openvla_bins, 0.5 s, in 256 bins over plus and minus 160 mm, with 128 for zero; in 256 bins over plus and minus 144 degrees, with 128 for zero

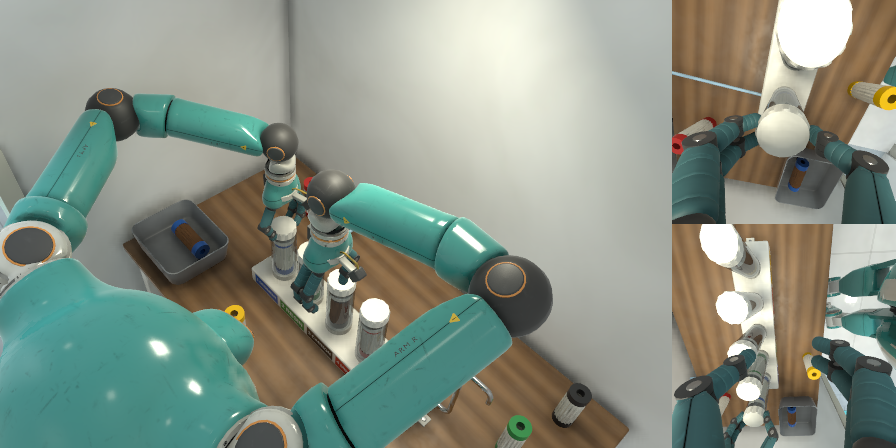R -17 115 1018, -4 68 74, -74 47 -48, 61, tips 0 -40 146, 12 39 147, -12 38 147. L -114 5 1251, -4 67 74, -61 58 -55, 47, tips 0 32 144, 12 -32 146, -12 -31 146. Base. Camera 1128, 4 -68 -73

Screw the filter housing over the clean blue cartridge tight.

198 147 130 127 127 123 126 128 128 128 128 128 128 128 128 128 128 126 127 128 128 128 115 128 156 136 128 104 133 128 103 133 128 128 128
